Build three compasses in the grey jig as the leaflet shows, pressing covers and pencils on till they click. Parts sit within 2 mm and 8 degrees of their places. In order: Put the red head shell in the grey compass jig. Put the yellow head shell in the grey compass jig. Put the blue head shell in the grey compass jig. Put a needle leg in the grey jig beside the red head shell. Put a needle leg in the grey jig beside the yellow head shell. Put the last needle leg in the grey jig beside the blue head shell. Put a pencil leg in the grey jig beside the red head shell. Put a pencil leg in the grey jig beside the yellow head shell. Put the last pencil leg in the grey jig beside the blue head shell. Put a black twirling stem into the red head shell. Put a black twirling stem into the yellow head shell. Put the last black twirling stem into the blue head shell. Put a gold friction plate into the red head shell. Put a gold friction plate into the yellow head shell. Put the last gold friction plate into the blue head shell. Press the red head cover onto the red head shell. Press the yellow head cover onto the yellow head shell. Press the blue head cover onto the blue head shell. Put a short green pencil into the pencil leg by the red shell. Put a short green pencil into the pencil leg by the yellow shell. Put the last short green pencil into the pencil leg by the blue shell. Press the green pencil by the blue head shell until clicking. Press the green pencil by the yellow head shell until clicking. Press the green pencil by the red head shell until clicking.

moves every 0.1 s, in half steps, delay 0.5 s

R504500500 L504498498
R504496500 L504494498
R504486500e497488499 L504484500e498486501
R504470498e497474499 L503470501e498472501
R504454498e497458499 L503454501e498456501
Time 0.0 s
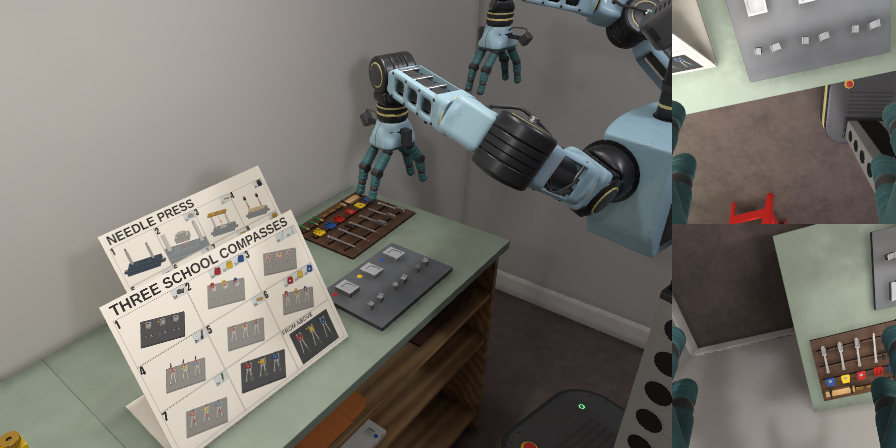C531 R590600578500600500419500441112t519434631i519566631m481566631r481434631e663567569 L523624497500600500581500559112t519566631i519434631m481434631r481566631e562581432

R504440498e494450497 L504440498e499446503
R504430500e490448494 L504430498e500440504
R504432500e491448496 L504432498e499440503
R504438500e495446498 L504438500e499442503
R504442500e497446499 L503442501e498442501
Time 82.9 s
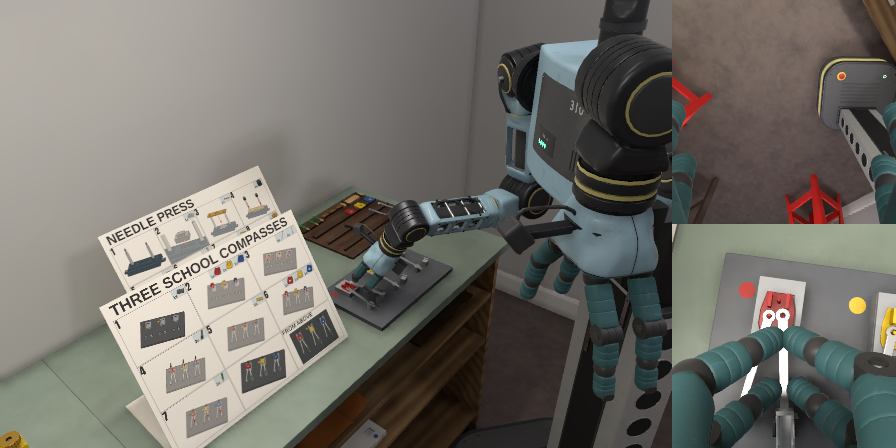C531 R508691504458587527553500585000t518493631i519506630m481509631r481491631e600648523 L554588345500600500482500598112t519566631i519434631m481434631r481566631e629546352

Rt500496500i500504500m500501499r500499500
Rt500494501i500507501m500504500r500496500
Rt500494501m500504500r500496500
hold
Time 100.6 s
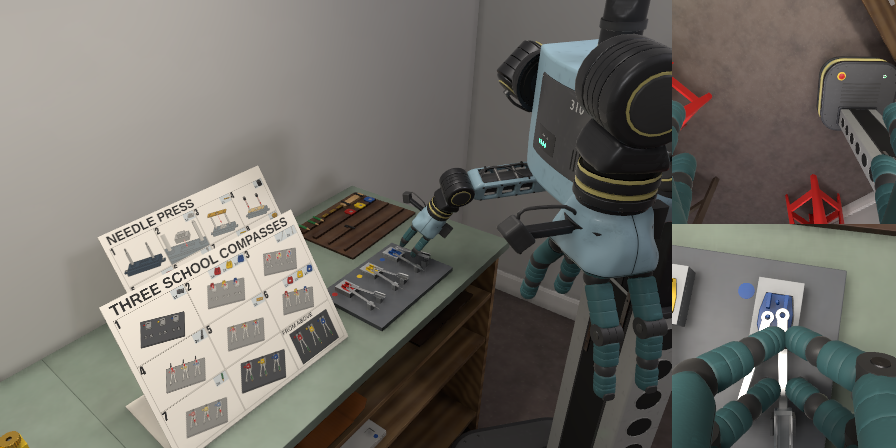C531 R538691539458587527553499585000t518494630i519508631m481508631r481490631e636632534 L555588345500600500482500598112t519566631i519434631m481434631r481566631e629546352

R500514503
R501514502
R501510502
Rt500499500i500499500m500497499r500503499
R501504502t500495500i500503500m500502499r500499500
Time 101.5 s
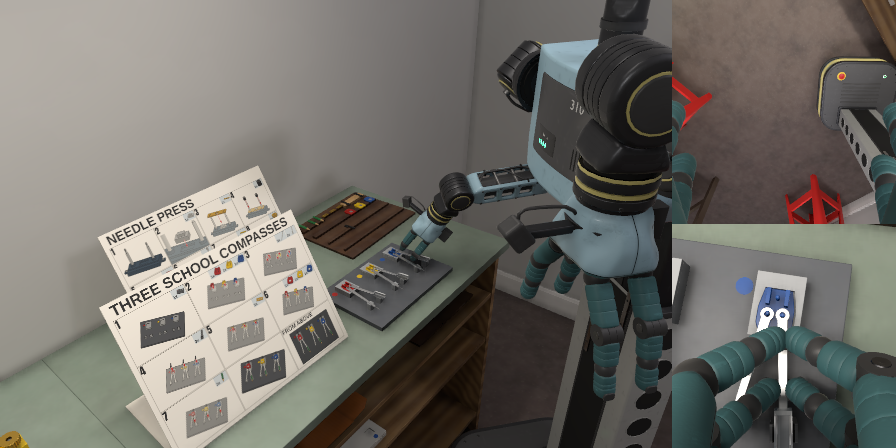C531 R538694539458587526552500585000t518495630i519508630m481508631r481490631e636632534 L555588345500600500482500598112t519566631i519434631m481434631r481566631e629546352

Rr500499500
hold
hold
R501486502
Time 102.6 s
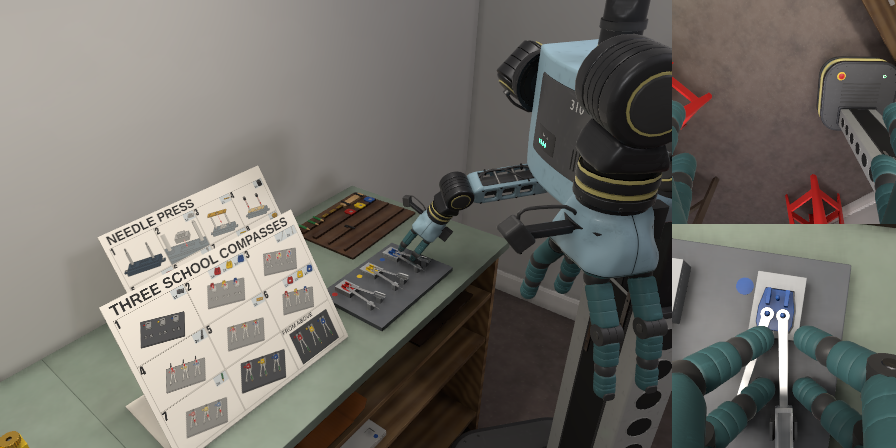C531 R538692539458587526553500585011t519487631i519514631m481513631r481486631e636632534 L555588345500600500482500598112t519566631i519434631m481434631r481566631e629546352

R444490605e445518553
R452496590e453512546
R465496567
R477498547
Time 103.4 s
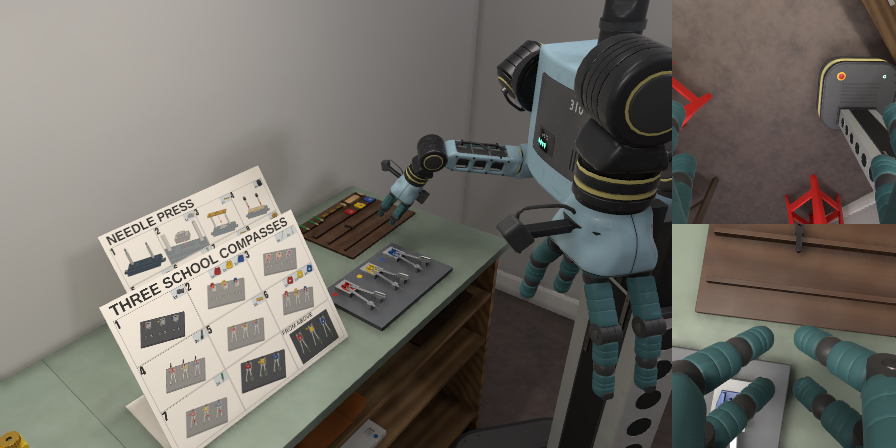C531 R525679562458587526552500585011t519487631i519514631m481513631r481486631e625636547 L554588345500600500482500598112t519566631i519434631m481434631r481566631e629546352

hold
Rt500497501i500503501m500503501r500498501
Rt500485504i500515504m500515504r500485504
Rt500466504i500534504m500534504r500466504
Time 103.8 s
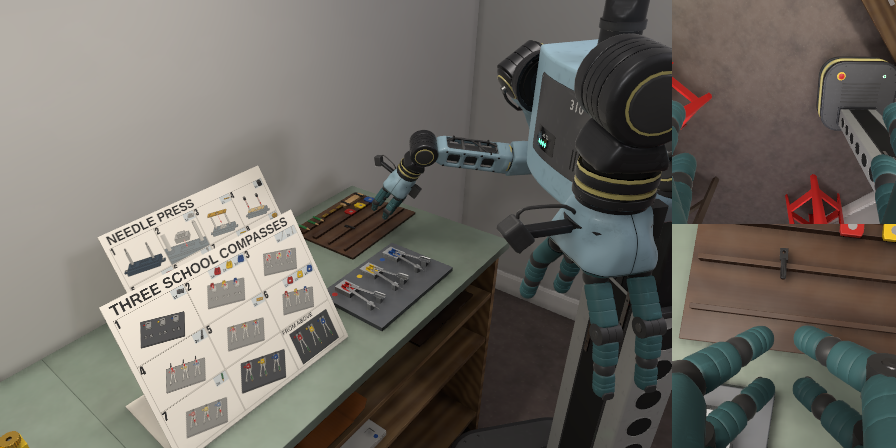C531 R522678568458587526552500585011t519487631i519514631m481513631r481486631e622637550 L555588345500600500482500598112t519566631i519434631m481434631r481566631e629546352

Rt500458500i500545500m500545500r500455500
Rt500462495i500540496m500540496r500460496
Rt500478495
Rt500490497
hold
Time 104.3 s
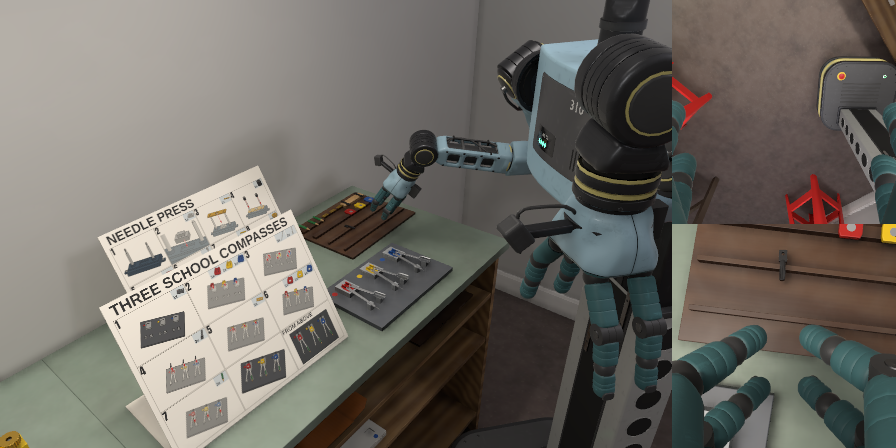C531 R522678568458587526552500585027t518478634i519521633m481521634r481479634e622637550 L555588345500600500482500598112t519566631i519434631m481434631r481566631e629546352

hold
R498500504t500512500i500488500m500488500r500512500
R496502508r500512500
R493504516500502500500t500511500i500488500m500489500r500511500
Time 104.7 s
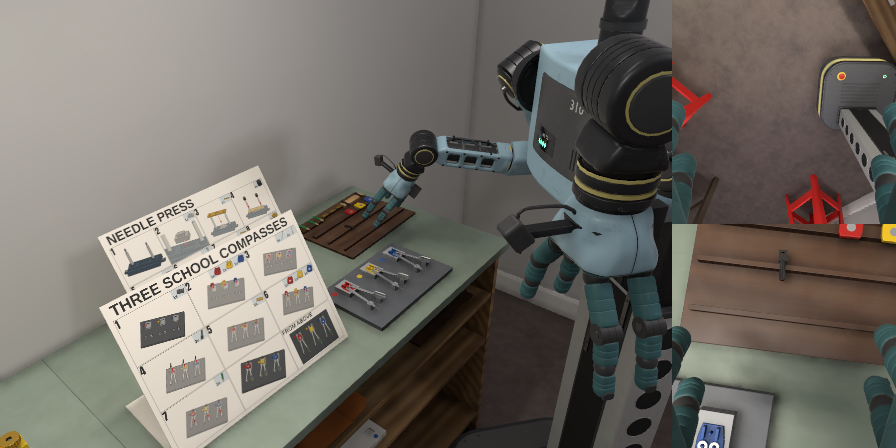C531 R522678568458587526552500585111t518436631i519563632m481563632r481437632e622637550 L555588345500600500482500598112t519566631i519434631m481434631r481566631e629546352

R489504524t500511499i500489499m500490499r500510499
R484506531t500511497i500489499m500489499r500511500
R480508539500502500500t500512492i500489493m500489494r500511495
R477512547500504500500t500517483i500487486m500487487r500512488
R472512554t500515484i500484483m500483483r500517483e468502524
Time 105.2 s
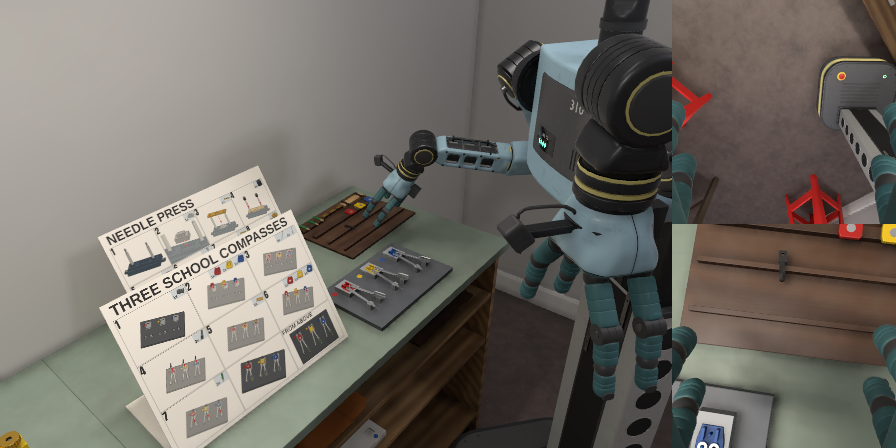C531 R522678568458587526552500585098t518444632i519558632m481557632r481442632e621637550 L555588345500600500482500598112t519566631i519434631m481434631r481566631e629546352

R470512558500504500500t500511487i500486485m500486485r500514484e466500528
R467512561501504502500t500508493i500490490m500490489r500511488e463500528
R468512562501504502500t500508496i500491494m500492493r500508492
R468514562501504502500t500510498i500491497m500492496r500508496
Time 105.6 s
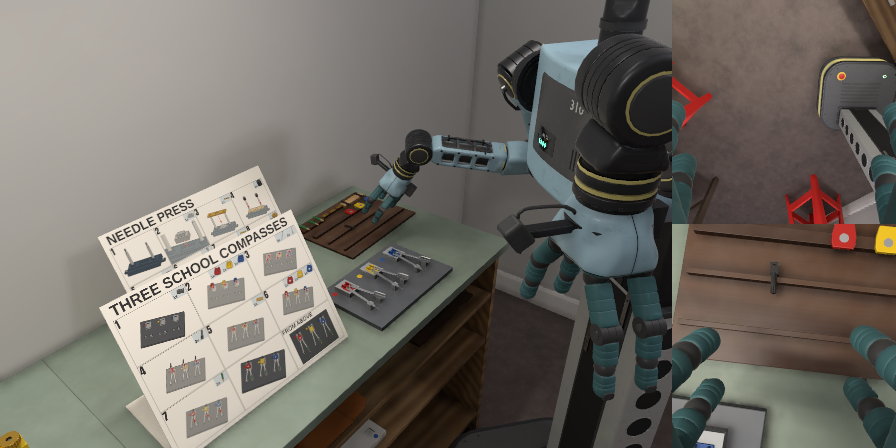C531 R520680573458587527553500585071t519457628i519545630m481545630r481454631e619638551 L555588345500600500482500598112t519566631i519434631m481434631r481566631e629546352

R468514562498504501500i500491498m500491498r500510498
R468512562500504500500t500505500r500510499
R468512562500504500500t500504500i500494499m500495499r500506499
R467512561501504502500t500501500i500497500
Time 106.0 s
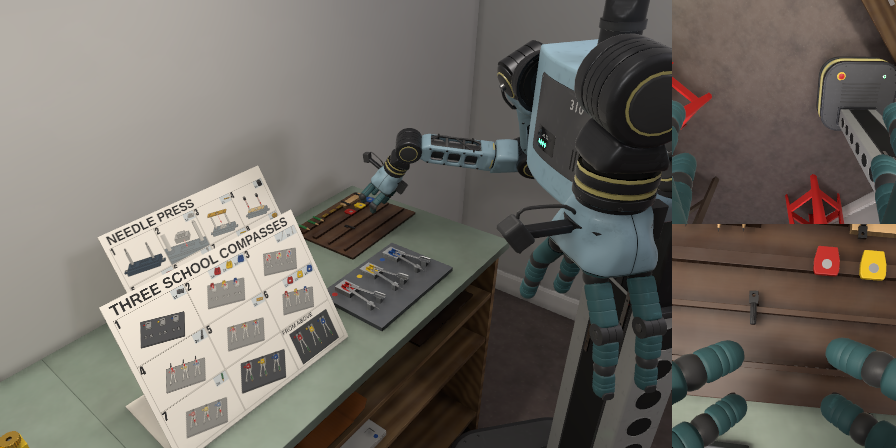C531 R515682582459587527555500583038t519473611i519528613m481528613r481471613e613638555 L554588345500600500482500598112t519566631i519434631m481434631r481566631e629546352

R468514562501504502500t500504497i500493496m500493496r500506496e458492524
R468512562501504502500t500501500i500498500m500497500r500502500
R468512562501504502500t500504498i500494497m500495497r500506497
R468514559500504500500t500499501i500501501m500501501r500499501
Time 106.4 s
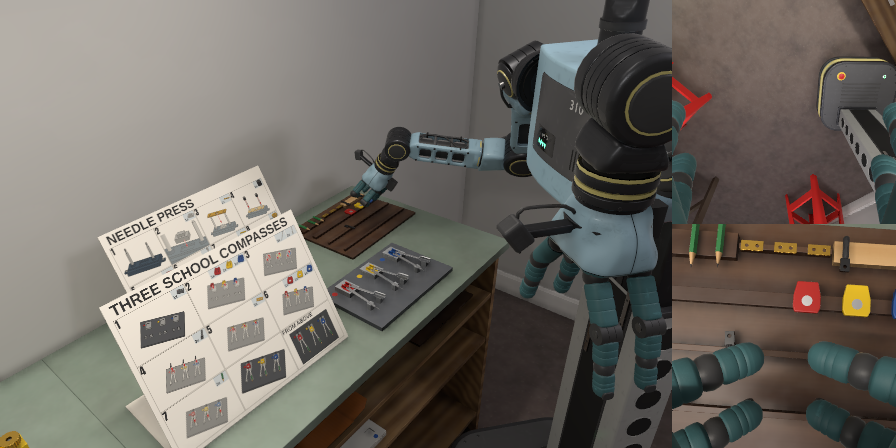C531 R509684591459587528557500582019t519483609i519519609m481519609r481482609e606638559 L554588345500600500482500598112t519566631i519434631m481434631r481566631e629546352

R470514558500504500500t500499501i500501501m500501501r500499501
R472516554500504500500m500501502
R475516549501504502500
R477516545m500500501r500499501
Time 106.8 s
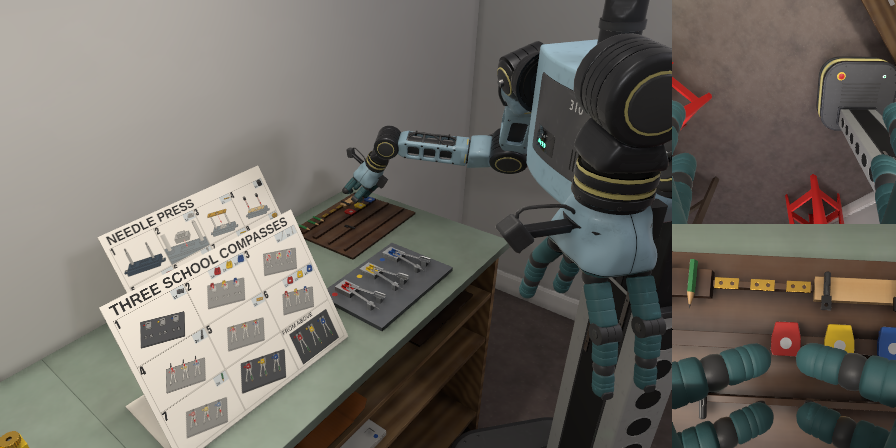C531 R504686601460587529559500581010t519487608i519513608m481514607r481487607e599637563 L554588345500600500482500598112t519566631i519434631m481434631r481566631e629546352

R482516538
R485516533501502502500
R487514526
R490512519500502500500
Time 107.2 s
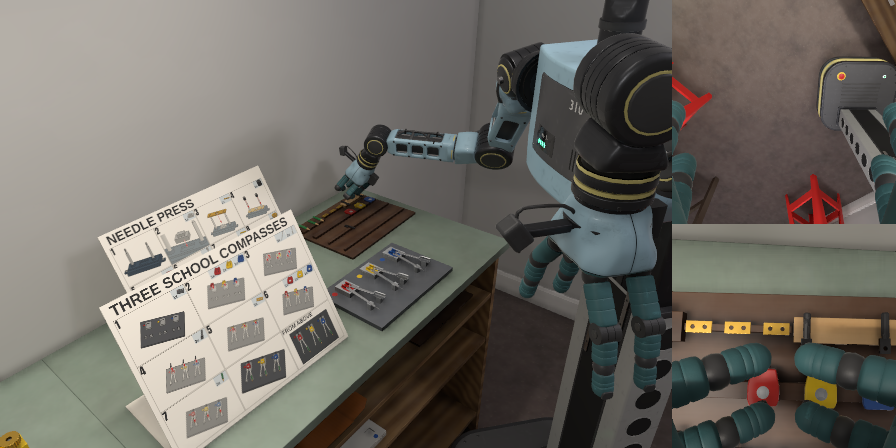C531 R498689611461587530560500580011t519486609i519513608m481514608r481487608e591636565 L554588345500600500482500598112t519566631i519434631m481434631r481566631e629546352

R493510513
R496508508
R499506506
hold
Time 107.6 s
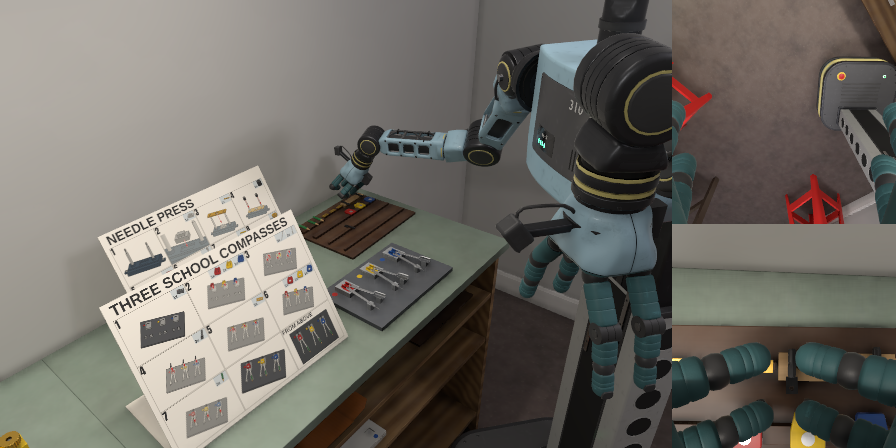C531 R495692618461587530561500579011t519486609i519514609m481514609r481486609e585634567 L554588345500600500482500598112t519566631i519434631m481434631r481566631e629546352

hold
hold
hold
hold
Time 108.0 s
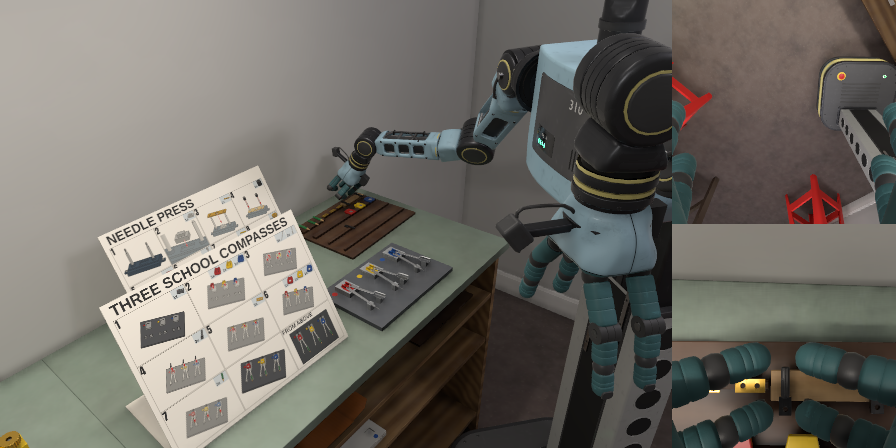C531 R493694620461587531562500578011t519486609i519514609m481514609r481486609e581633567 L554588345500600500482500598112t519566631i519434631m481434631r481566631e629546352

R502498499
R503498497
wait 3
R500510500
R500520500500502500500
R500526500
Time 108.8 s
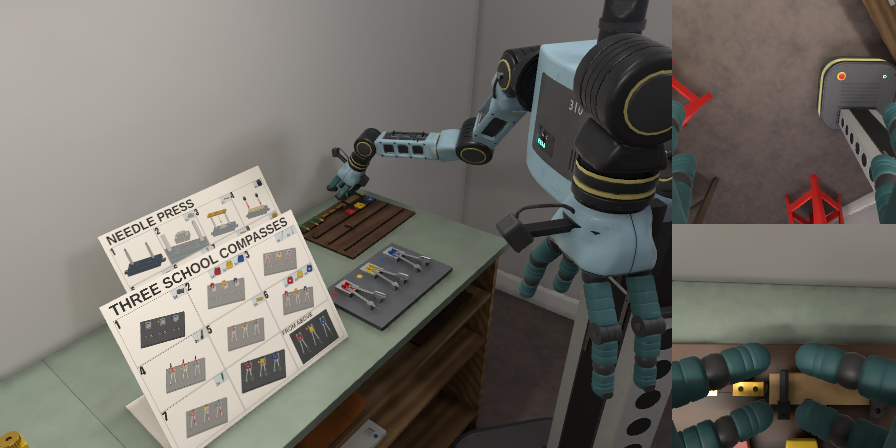C531 R493694621461587531562500578011t519486609i519514609m481514609r481486609e581633567 L554588345500600500482500598112t519566631i519434631m481434631r481566631e629546352

R500524500
R503518500
R503512500
hold
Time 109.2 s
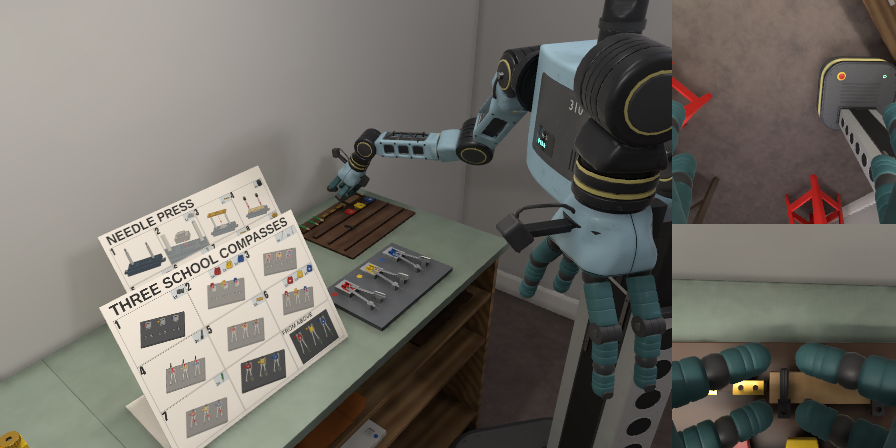C531 R493695620461587531562500578011t519486609i519514609m481514609r481486609e581633567 L554588345500600500482500598112t519566631i519434631m481434631r481566631e629546352

hold
hold
Rt500505500i500495500m500495500r500505500
hold
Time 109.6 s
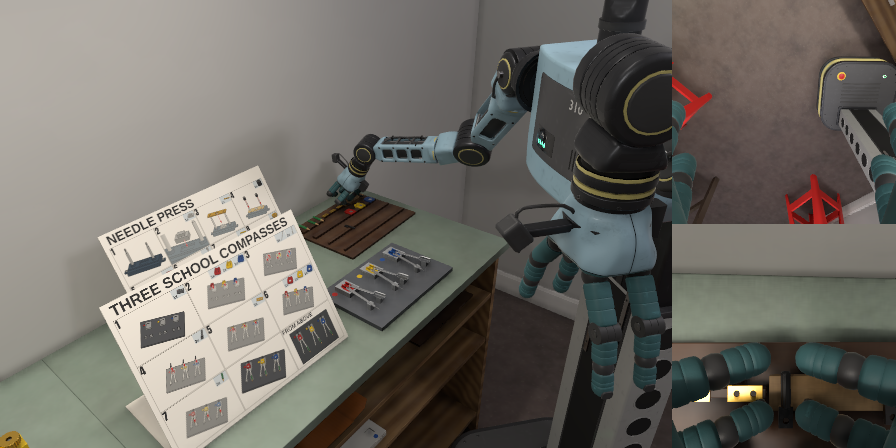C531 R493699620461587531563500578011t519486609i519514609m481514609r481486609e579633566 L554588345500600500482500598112t519566631i519434631m481434631r481566631e629546352

Rt500505500m500495500r500505500
Rt500505500i500495500m500495500r500505500
Rt500505500i500495500m500495500r500505500
Rt500504500m500495500r500505500
Rt500501499i500499499m500498498r500502498
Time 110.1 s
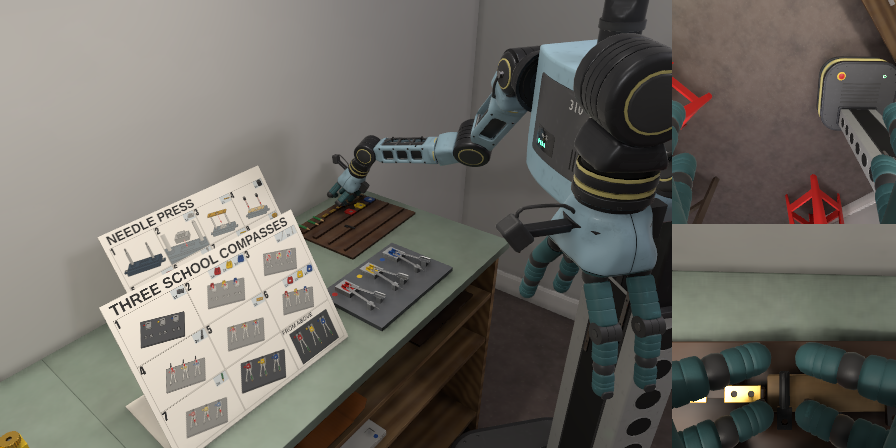C531 R493700620461587531563500578010t519487609i519513609m481513609r481487609e579634566 L554588345500600500482500598112t519566631i519434631m481434631r481566631e629546352

R500494500i500499498
R500488500m500498497
R502478499
R502472496
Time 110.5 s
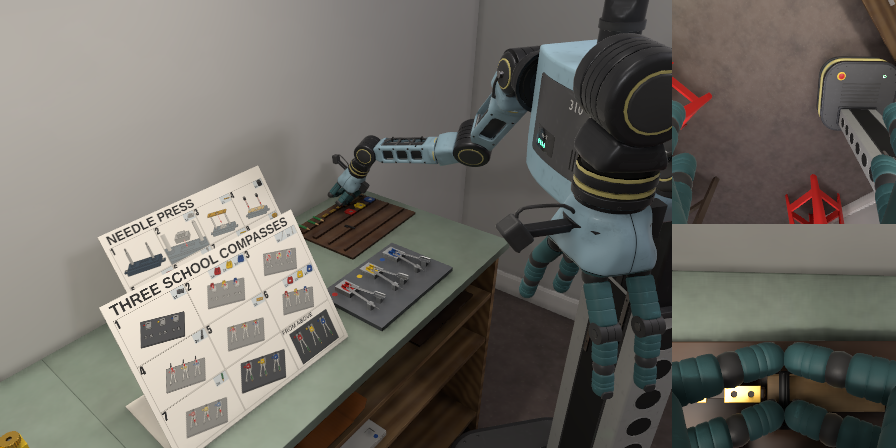C531 R493699620461587531563500578000t519493609i519507609m481508609r481492609e579634566 L554588345500600500482500598112t519566631i519434631m481434631r481566631e629546352

R503470487e518498506
R502474480
R502482483
R501490489
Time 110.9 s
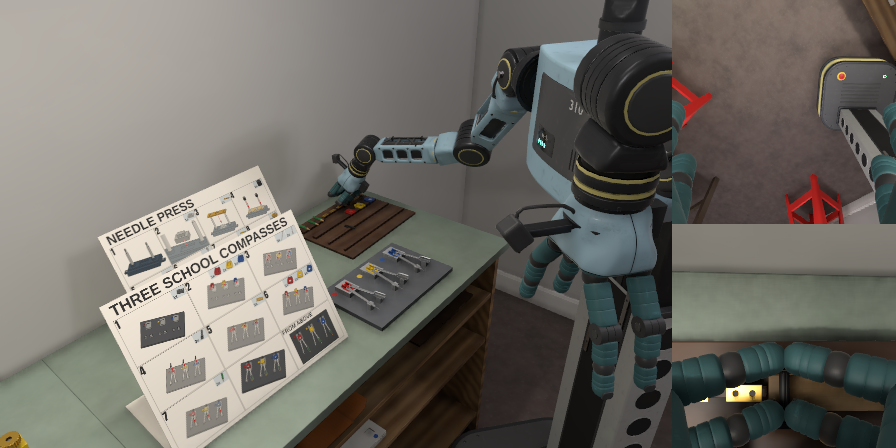C531 R493699620461587531563500578000t519494609i519507609m481508609r481492609e579634566 L554588345500600500482500598112t519566631i519434631m481434631r481566631e629546352

hold
hold
hold
R501490489
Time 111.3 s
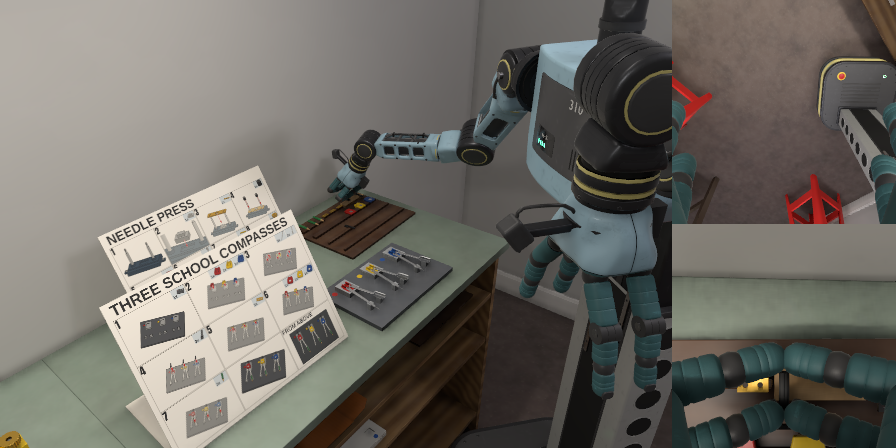C531 R493695619461587531563500578000t519494609i519507608m481508609r481492609e581633567 L554588345500600500482500598112t519566631i519434631m481434631r481566631e629546352

R500484472
R500480440
R499482410
R500488383500502500500
R498494368e525530454
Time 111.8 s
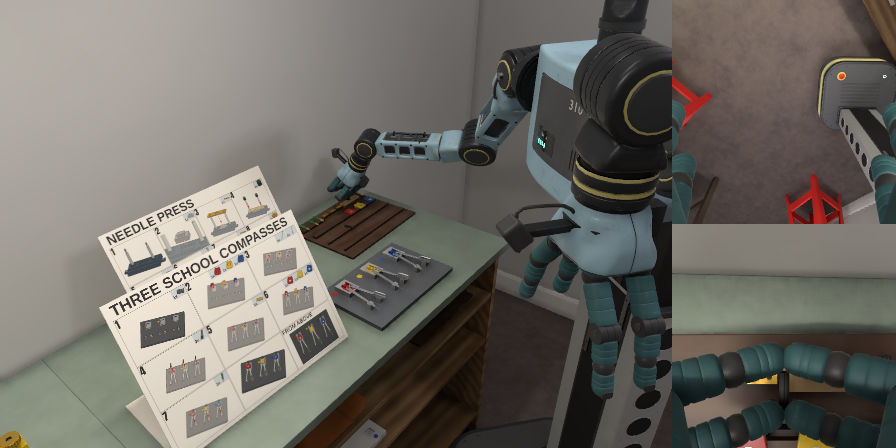C531 R493693617461587531563500578000t519494609i519507608m481508609r481492609e582634567 L554588345500600500482500598112t519566631i519434631m481434631r481566631e629546352

R499498359e521530450
R497500358500502500500e515528449
R498500355e510528446
R498498355e504526442
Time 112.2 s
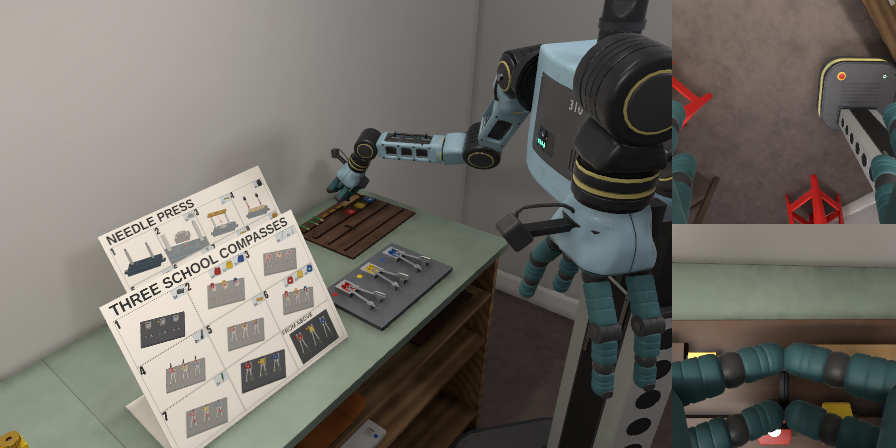C531 R493691610461587531563500578000t519494609i519507608m481508609r481492609e585636564 L554588345500600500482500598112t519566631i519434631m481434631r481566631e629546352

R498498355498502501500e500524440
R497498358e496520438
R497500358e492518437
R497500358500502500500e488516435
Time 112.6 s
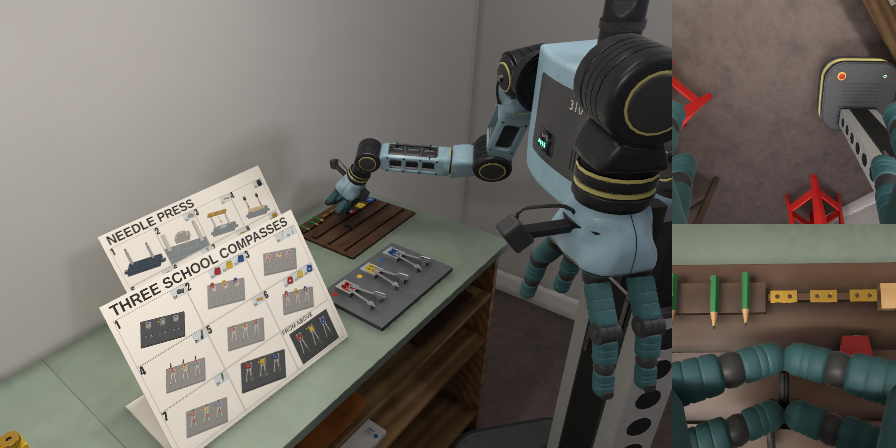C531 R493690588462587532564500577000t519494609i519507608m481508609r481492609e589641557 L554588345500600500482500598112t519566631i519434631m481434631r481566631e629546352

R499500356e486514432
R499500356e483512431
R499500359e482508430
R498502365498502501500e478504432
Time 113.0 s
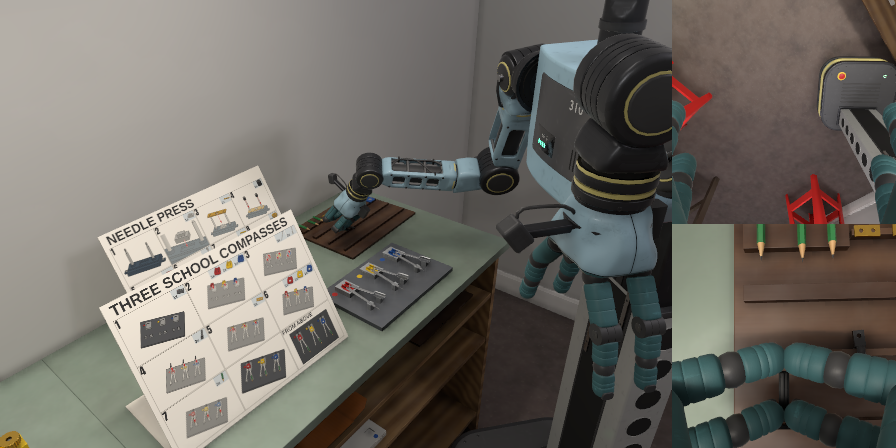C531 R492690565462586533564500576000t519494609i519507608m481508609r481492609e589645547 L554588345500600500482500598112t519566631i519434631m481434631r481566631e629546352

R498506380
R499510398
R499514426
R501516450
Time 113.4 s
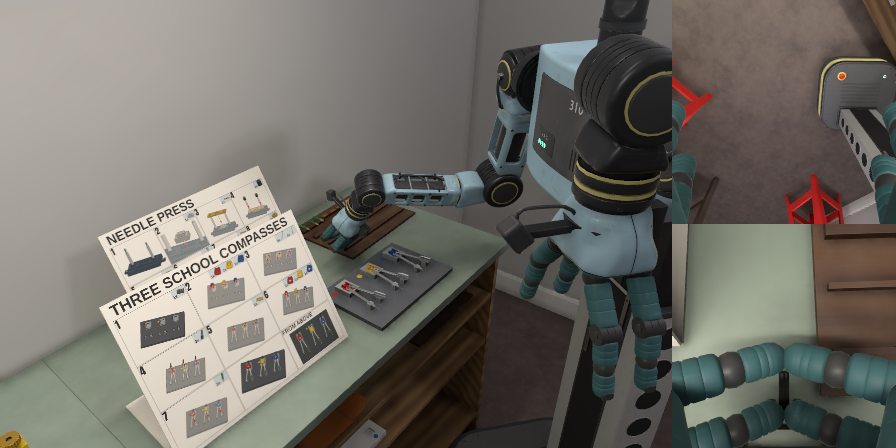C531 R491690542462586533565499576000t519494609i519507608m481508609r481492609e588647537 L554588345500600500482500598112t519566631i519434631m481434631r481566631e629546352

R501512473
hold
hold
hold
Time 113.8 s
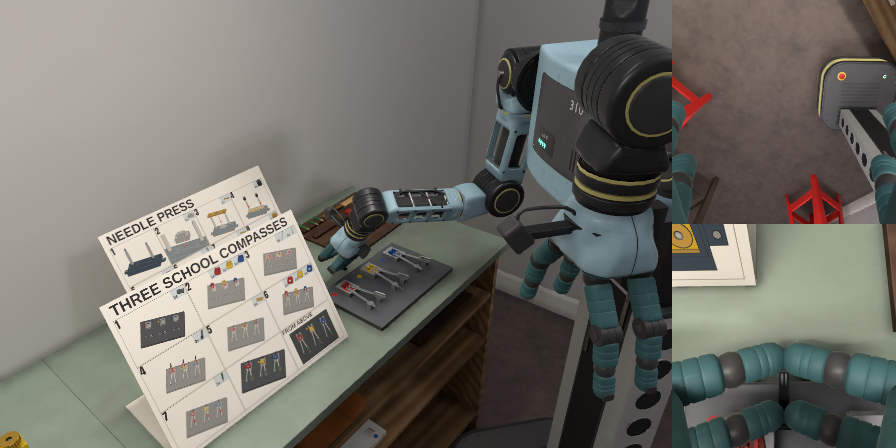C531 R491691522462586533566500575000t519494609i519507608m481508609r481492609e585648526 L554588345500600500482500598112t519566631i519434631m481434631r481566631e630546352

hold
R501500502
hold
R500500503
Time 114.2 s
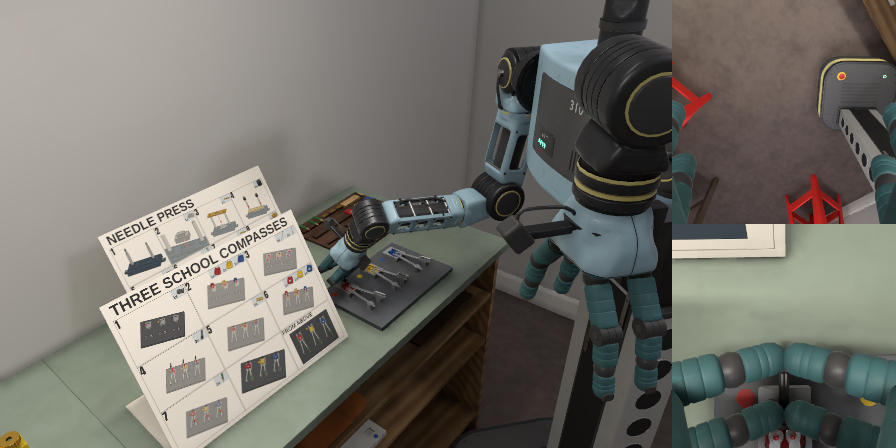C531 R491693515462586533566500575000t519494609i519507608m481508609r481492609e584647523 L554588345500600500482500598112t519566631i519434631m481434631r481566631e630546352

hold
R501500504
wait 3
R503502500
R503506500
R503510500
R503510500
R501510502
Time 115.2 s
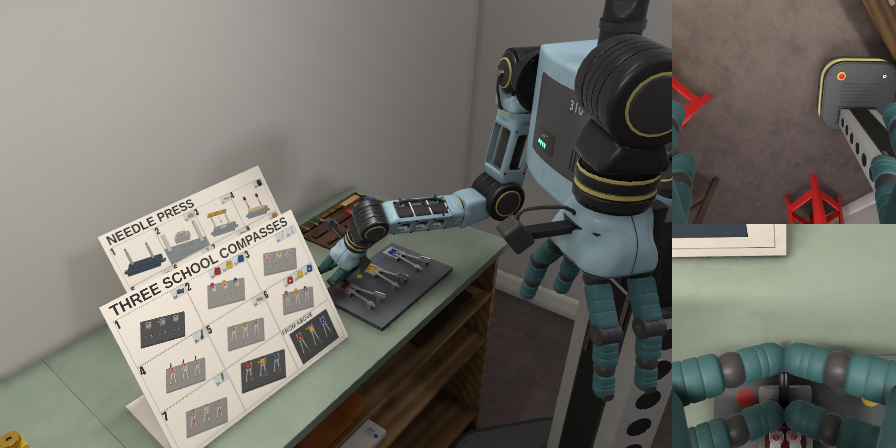C531 R491694515462586533566500575000t519494609i519507608m481508609r481492609e584647523 L554588345500600500482500598112t519566631i519434631m481434631r481566631e630546352

hold
R501504502t500499500i500501500m500500499r500501499
Rt500496500i500504500m500503500r500497500
Rt500494500i500506500m500505500r500495500
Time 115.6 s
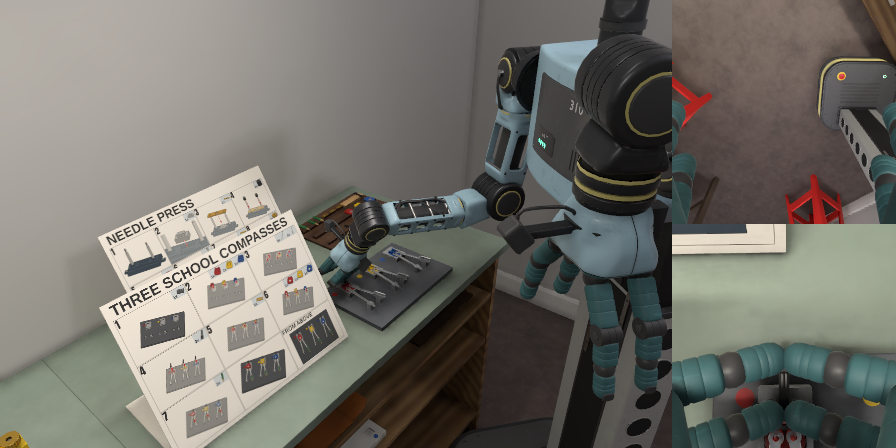C531 R491695515462586533566500575000t519494609i519507608m481508609r481492609e584647523 L554588345500600500482500598112t519566631i519434631m481434631r481566631e630546352

hold
hold
hold
Rt500499500
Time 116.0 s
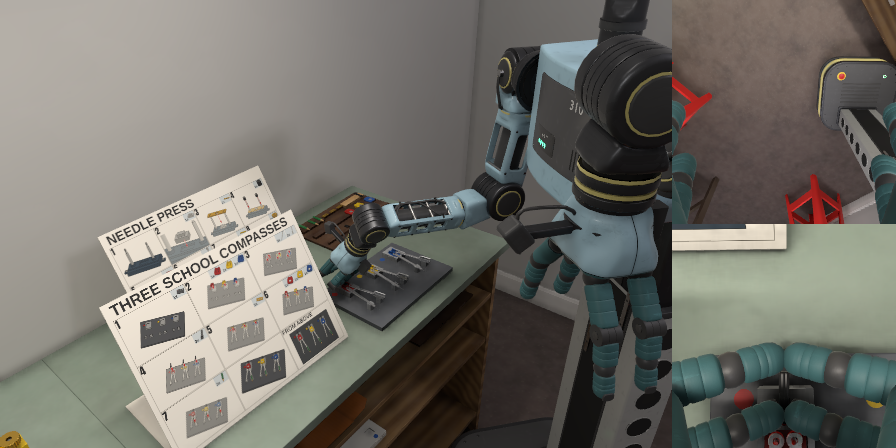C531 R491696515462586533566500575000t519493609i519508609m481508609r481492609e584647523 L554588345500600500482500598112t519566631i519434631m481434631r481566631e630546352

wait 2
R503484503
R502472509
R505466537
R508470573t500499500i500501500m500501500r500499500e513502541
R512480609e520502559
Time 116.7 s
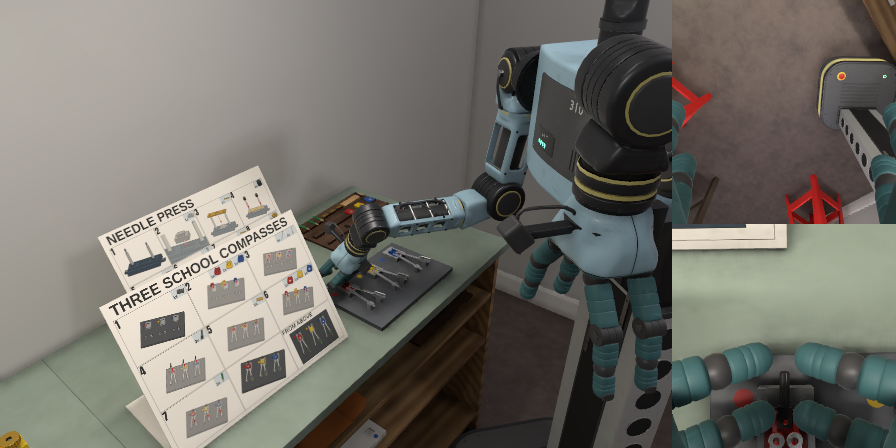C531 R491696515462586533566500575010t519487609i519513609m481513609r481487609e584647523 L554588345500600500482500598112t519566631i519434631m481434631r481566631e630546352

R514490628e524500568
R514496638e526496569
R514498641500498500500e526492569
R515498642e524490568
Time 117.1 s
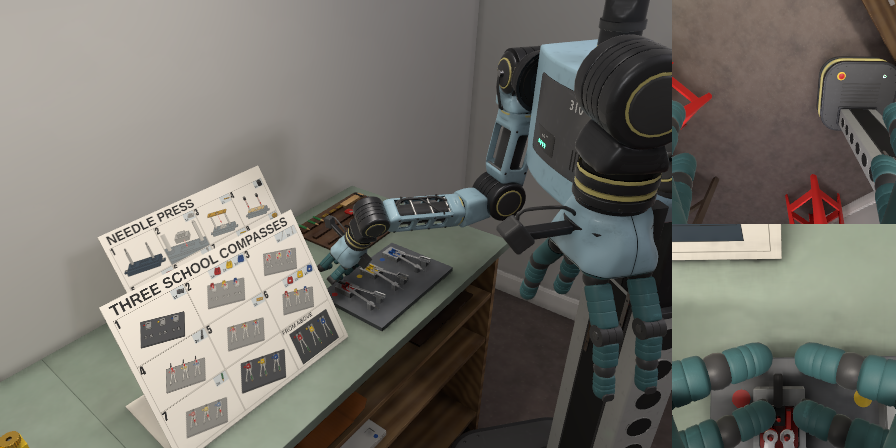C531 R491692518462586533566500575010t519487609i519513609m481513609r481487609e584648523 L554588344500600500482500598112t519566631i519434631m481434631r481566631e630546352

R515498642e523486566
R515498642e519484564
R515498642e516480564
R515498642
